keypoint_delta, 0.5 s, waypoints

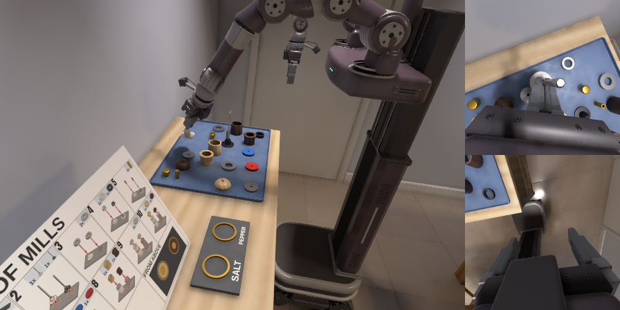R 286 367 1286, 0 100 -1, 16 0 99, 94. L -125 472 969, -37 87 33, 67 0 75, 5. Base. Camera 1431, 4 52 85, 100 -8 0

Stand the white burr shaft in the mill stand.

R501501499499500502499498502 L557460420480500479492500481 B500500500
